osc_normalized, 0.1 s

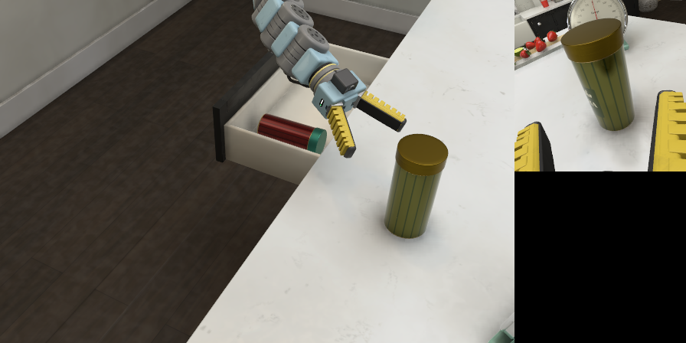R 554 -558 1039, 85 -41 -33, -44 -90 -1, 92. Base. Camera 746 -1354 1677, -35 66 -67, 88 47 0

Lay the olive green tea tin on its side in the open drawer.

[0.012, -0.007, 0.004, 0.002, -0.007, -0.005, -1.00, 0.000, 0.000, 0.000]
